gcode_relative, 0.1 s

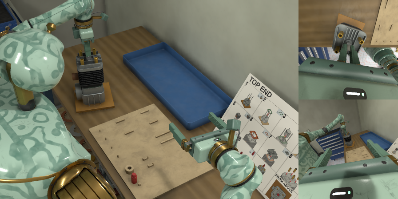R 423 -200 389, 24 97 -7, 97 -24 -9, 110. L 512 471 238, 1 0 -100, -38 -93 0, 10. Base. Camera -153 -722 1109, 49 60 -64, 77 -64 -1

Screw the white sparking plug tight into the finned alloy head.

T2 G91 G1 X0.0 Y0.0 Z0.0 A0.0 B0.0 C-0.2 S22.4
